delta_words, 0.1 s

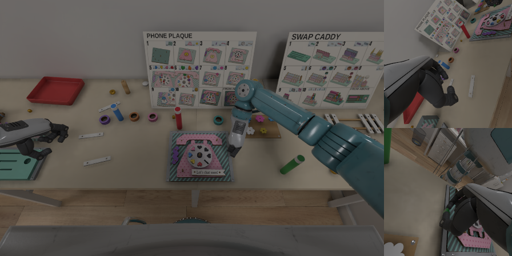R 154 584 285, 0 100 0, -36 0 -93, 3, tips 18 33 106, 18 58 108, 7 44 64. L -384 440 220, -1 100 0, -50 0 -86, 12, tips 17 -27 106, 18 -66 108, 6 -43 74. Base. Head 0 57. Camera 1387, 0 84 54, 100 0 0

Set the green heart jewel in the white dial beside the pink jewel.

R left 13 up 11 cw 12 close 3t500503498i501494497m500500499 L right 0t500500500i500500500m500500500
